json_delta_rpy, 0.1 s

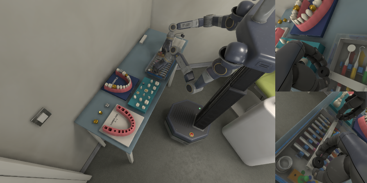R 469 -157 73, -1 0 -100, -11 99 0, 26, tips 15 28 124, 24 69 125, 6 69 125, -10 40 66, -21 39 60. L 472 68 74, 0 0 -100, -69 -73 0, 22, tips 14 -29 125, 24 -65 125, 7 -67 126, -10 -40 66, -22 -39 60. Base. Camera 253 869 1025, 24 -48 -84, -89 -45 0

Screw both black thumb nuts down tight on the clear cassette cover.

{"right": {"rotation": {"roll": 0.1, "pitch": 0.1, "yaw": -6.2}, "grip": 0.25, "thumb": {"thumb_x": 0.1, "thumb_y": -1.5, "thumb_z": 0.0}}, "left": {"position": {"x": -0.1, "y": 0.4, "z": -0.3}, "rotation": {"roll": 0.0, "pitch": 0.2, "yaw": -6.2}, "grip": 0.11, "thumb": {"thumb_x": 0.6, "thumb_y": -5.9, "thumb_z": -1.9}, "index": {"index_x": -1.0, "index_y": 3.6, "index_z": -1.2}, "middle": {"middle_x": -0.5, "middle_y": 3.1, "middle_z": -1.2}, "ring": {"ring_x": 0.0, "ring_y": 0.0, "ring_z": -2.0}, "little": {"little_x": 0.3, "little_y": 0.0, "little_z": -2.1}}}
